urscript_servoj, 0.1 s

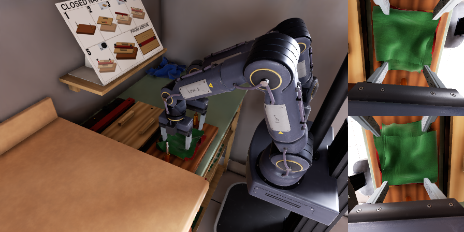R joints -72 60 -52 87 39 61 -77, 424 112 81, 0 14 -99, 100 -2 0, 85. L joints 5 20 4 107 -21 54 -79, 426 234 82, 0 -8 -100, -100 2 0, 85. Torso joints 438. Base. Camera 161 797 680, 35 -71 -61, -89 -45 1
servoj([-1.2485, 1.0520, -0.9156, 1.5189, 0.6856, 1.0703, -1.3414]) # right
rq_move(57) # right
servoj([0.0809, 0.3550, 0.0785, 1.8731, -0.3702, 0.9436, -1.3721]) # left
rq_move(59) # left
set_torso([0.438])
set_base([0.000, 0.000, 0.0000])

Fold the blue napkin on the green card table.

servoj([-1.2612, 1.0202, -0.9323, 1.4907, 0.6537, 1.1213, -1.3125]) # right
servoj([0.0700, 0.3178, 0.0910, 1.8464, -0.3533, 1.0113, -1.3783]) # left
